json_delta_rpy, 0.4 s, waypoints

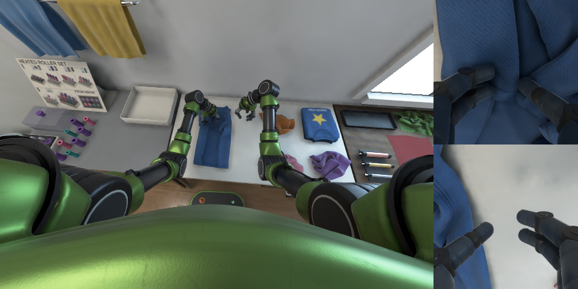R 596 -135 883, 0 0 -100, -9 -100 0, 26, tips 0 -22 146, 12 20 147, -12 21 146. L 599 70 809, -1 1 -100, 18 -98 -1, 26, tips 0 22 145, 12 -21 146, -12 -21 147. Base. Head 3 66. Camera 94 3 1600, 40 2 -91, 5 -100 0

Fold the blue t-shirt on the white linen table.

{"right": {"position": {"x": -0.1, "y": -0.1, "z": 0.1}, "rotation": {"roll": -0.1, "pitch": 0.3, "yaw": -0.9}, "thumb": {"thumb_x": 0.0, "thumb_y": 0.1, "thumb_z": 0.1}, "index": {"index_x": 0.0, "index_y": 0.1, "index_z": -0.1}, "middle": {"middle_x": 0.0, "middle_y": 1.1, "middle_z": -0.2}}, "left": {"position": {"x": -0.2, "y": 0.1, "z": -0.3}, "rotation": {"roll": 0.0, "pitch": -0.1, "yaw": 0.0}, "grip": 0.14, "thumb": {"thumb_x": 0.0, "thumb_y": -4.0, "thumb_z": 0.0}, "index": {"index_x": 0.0, "index_y": 4.0, "index_z": 0.0}, "middle": {"middle_x": 0.0, "middle_y": 5.0, "middle_z": 0.0}}, "base": {"forward": 0.8, "left": 0.0, "turn_left": 0.0}}
